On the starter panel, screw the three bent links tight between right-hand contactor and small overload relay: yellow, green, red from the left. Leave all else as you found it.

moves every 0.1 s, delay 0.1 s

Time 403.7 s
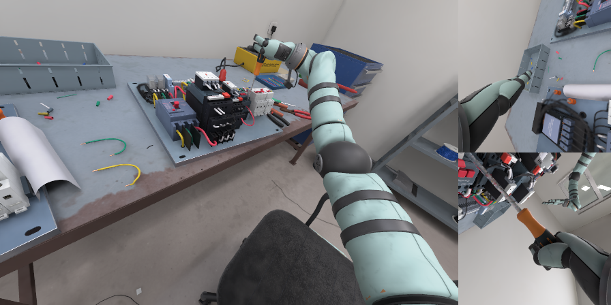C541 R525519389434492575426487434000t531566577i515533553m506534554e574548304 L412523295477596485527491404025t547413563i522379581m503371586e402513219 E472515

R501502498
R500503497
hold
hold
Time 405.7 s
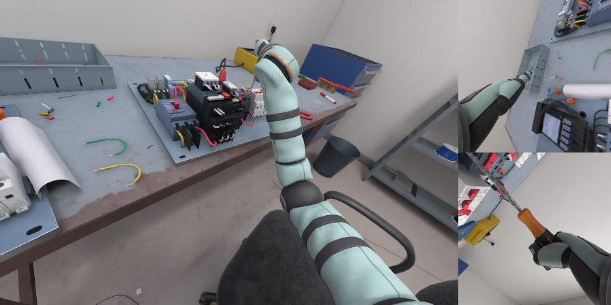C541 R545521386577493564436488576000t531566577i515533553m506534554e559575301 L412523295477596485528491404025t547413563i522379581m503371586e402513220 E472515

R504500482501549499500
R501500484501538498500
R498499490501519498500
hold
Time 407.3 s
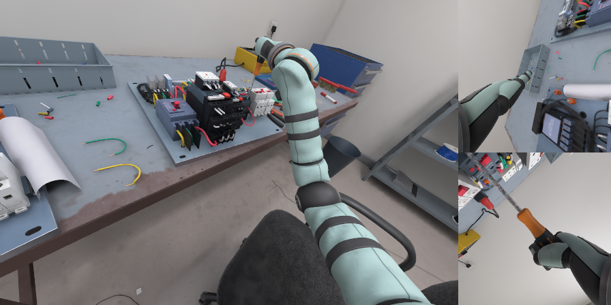C541 R538519390527491596404489526000t531566577i515533553m506534554e581571299 L412523295477596485527491404025t547413563i522379581m503371586e401513219 E472515

R490498502499466500500e541468495
R492498501499468501500e516478499
R494497500499470501500e487495506
R491497499500470501500e470498511
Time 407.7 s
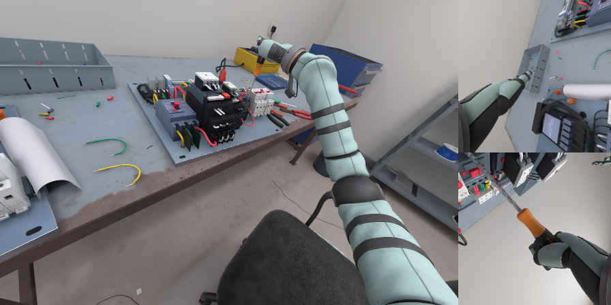C541 R533519392481493598403488480000t531566577i515533553m506534554e589563299 L412523295477596485527492404025t547413563i522379581m503371586e401513219 E472515

R488498497500470501500e467489512
R489498495500471500500e468475511
R491498494500472500500
R493497494501478501500
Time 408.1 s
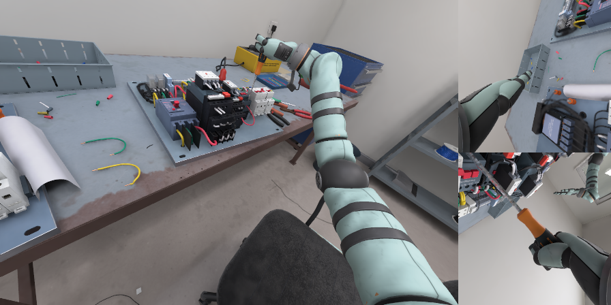C541 R527519390441493580421487441000t531566577i515533553m506534554e577553304 L412523295477596485527491404025t547413563i522379581m503371586e402513219 E472515

R495497495
R498498496500498499500
hold
R501499497
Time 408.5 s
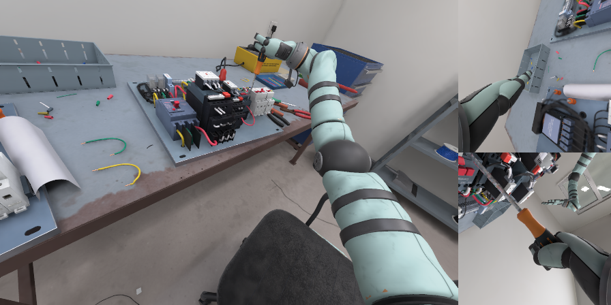C541 R526518389434492574427488433000t531566577i515533553m506534554e573547304 L413523295477596485527491404025t547413563i522379581m503371586e402513219 E472515

R501500497
R500501498
R500502498
R500503497
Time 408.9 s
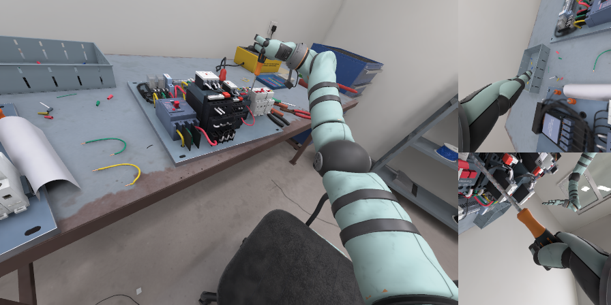C541 R526519390434492575426488433000t531566577i515533553m506534554e573547304 L412523295477596485527491404025t547413563i522379581m503371586e402513219 E472515

R500502497
hold
hold
R504501500499512500500
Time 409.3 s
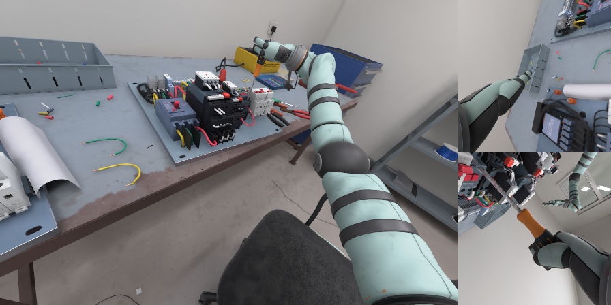C541 R526520390434492575426488433000t531566577i515533553m506534554e573548305 L412523295477596485527491404025t547413563i522379581m503371586e402513219 E472515

R508501501500524500500
R510500501501527500500
R510500500501527500500
R510500499501528500500
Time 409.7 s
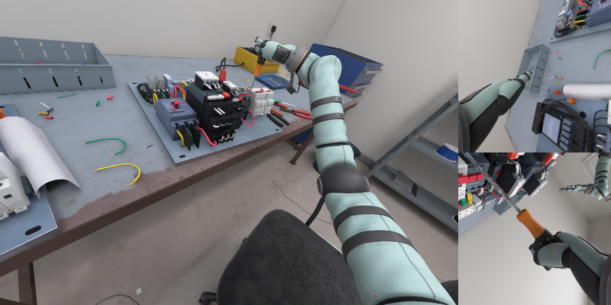C541 R531520392466493594407488465000t531566577i515533553m506534554e586562301 L412523295477596485527491404025t547413563i522379581m503371586e401513219 E472515

R510500498501528501500e530499489
R508501497501527500500e518499493
R507500495502527500500e491517500
R508500495502529500500e468531504
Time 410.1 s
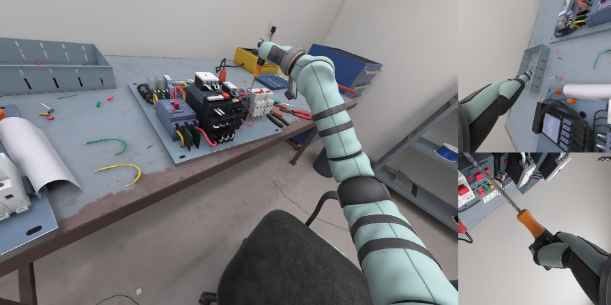C541 R535521391506493600401488505000t531566577i515533553m506534554e592565298 L412523295477596485528492404025t547413563i522379581m503371586e401513220 E472515

R510500496501532500500
R512500493501539500500
R513500490501546500500
R511501486502549500500
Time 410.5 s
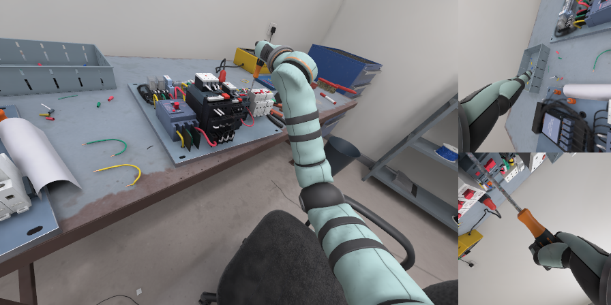C541 R543521389557493582418488556000t531566577i515533553m506534554e570575301 L412524296477596485528491404025t547413563i522379581m503371586e401513220 E472515

R508501484502549500500
R505501482501549499500
R503500482501545498500
R500499487501528498500
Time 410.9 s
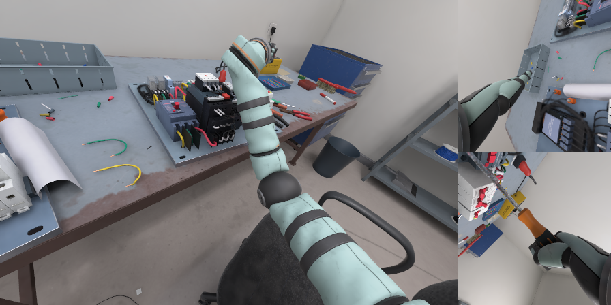C541 R547521380596493526473488596000t531566577i515533553m506534554e545568301 L412524296477596485528491404025t547413563i522379581m503371586e402513220 E472515

R499499494501511498500
hold
hold
R501496499
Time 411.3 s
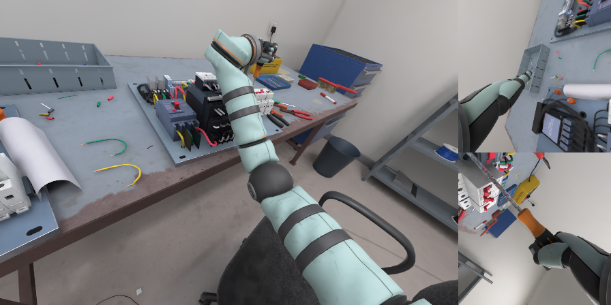C541 R547521379598492517482487598000t531566577i515533553m506534554e542566300 L412523295477596485528492404025t547413563i522379581m503371586e402513220 E472515

R501494501500497499500
R501495506500481500500
R500497512500463500500e540526502
R497497514500454500500e552524502
